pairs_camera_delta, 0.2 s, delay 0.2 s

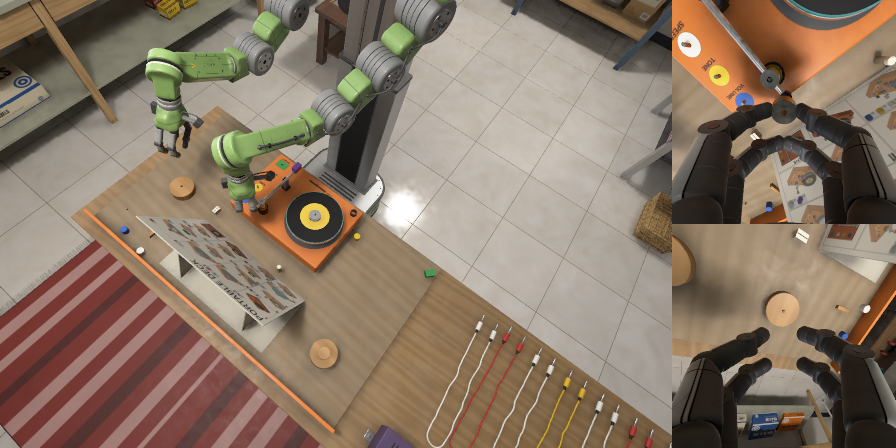R -474 -228 1065, -25 59 77, -23 74 -63, 26, tips 18 -22 147, 18 21 147, -18 21 147, -18 -22 147. L -263 -63 1059, -10 42 90, 21 89 -40, 18, tips 19 17 146, 18 -17 147, -18 -5 142, -18 6 142. Base. Camera 1114, 10 -43 -90

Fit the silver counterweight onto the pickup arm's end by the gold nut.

R: position x=+0 y=+0 z=+0 rotation rx=+0.1 ry=-0.1 rz=+0.0 grip=-1 index index_x=+0 index_y=+0 index_z=+0 middle middle_x=+0 middle_y=+0 middle_z=+0 ring ring_x=+0 ring_y=+0 ring_z=+0 | L: position x=+2 y=+2 z=+1 grip=-15 thumb thumb_x=-1 thumb_y=-19 thumb_z=-8 index index_x=-1 index_y=+27 index_z=-13 middle middle_x=+0 middle_y=+14 middle_z=-7 ring ring_x=+0 ring_y=-13 ring_z=-7 | base forward=+0 left=+0 turn_left=+0.0
